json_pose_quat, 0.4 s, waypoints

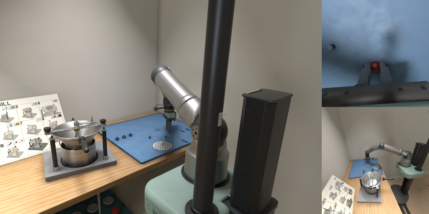R 596 -341 22, 0 0 -100, 93 -37 0, 19. Base. Camera -352 550 567, 72 -63 -29, -65 -76 2
{"arm": {"position": [0.596, -0.341, 0.022], "rotation": [0.001, -0.827, -0.562, 0.000], "gripper": 0.019}, "base": [0.000, 0.000, 0.000]}

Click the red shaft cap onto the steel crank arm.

{"arm": {"position": [0.596, -0.335, 0.044], "gripper": 0.000}}
